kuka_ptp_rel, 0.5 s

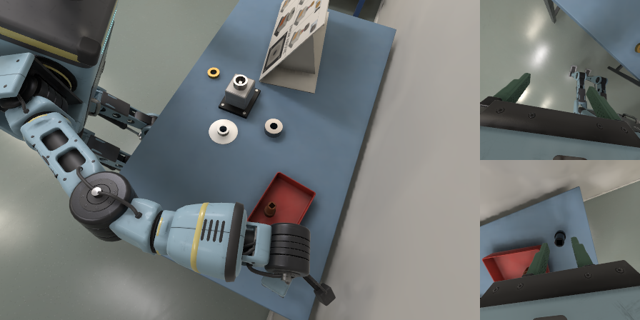R joints 131 50 -103 44 96 -84 23, 635 -563 942, 13 -7 -99, -48 -88 0, 44. L joints 51 114 8 129 126 -97 39, 301 384 1082, 0 0 -100, 0 -100 0, 110. Torso joints 364. Base. Camera 526 -622 1616, 0 44 -90, 100 3 2

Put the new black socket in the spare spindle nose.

R: PTP_REL {A1 -3.86, A2 0.77, A3 0.80, A4 1.76, A5 -0.49, A6 3.49, A7 1.27}
L: PTP_REL {A1 0.06, A2 -0.03, A3 -0.04, A4 0.00, A5 -0.01, A6 -0.03, A7 0.00}
